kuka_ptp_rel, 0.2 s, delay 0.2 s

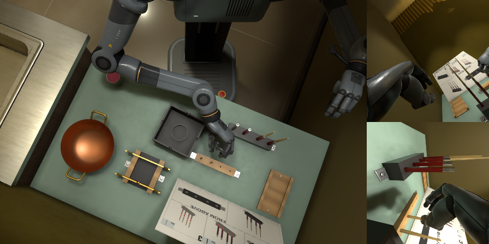R joints 28 37 -69 113 -20 -54 14, 526 9 90, 72 -24 -65, 38 92 8, 20, tips 17 28 124, 25 65 125, 6 65 124, -13 40 67. L joints -40 28 26 122 -57 41 97, 405 354 233, 69 -32 -65, -59 27 -76, 20, tips 17 -28 123, 25 -66 125, 6 -65 125, -13 -40 67. Torso joints 703. Base. Camera 594 -114 1159, -16 0 -99, 0 100 0

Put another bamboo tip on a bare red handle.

R: PTP_REL {A1 -0.07, A2 -0.27, A3 0.43, A4 -2.77, A5 -0.81, A6 2.55, A7 0.79}
R: GRIP(19.8)
L: PTP_REL {A1 -0.02, A2 -0.04, A3 0.04, A4 -0.02, A5 0.05, A6 0.07, A7 -0.05}
L: GRIP(20.6)
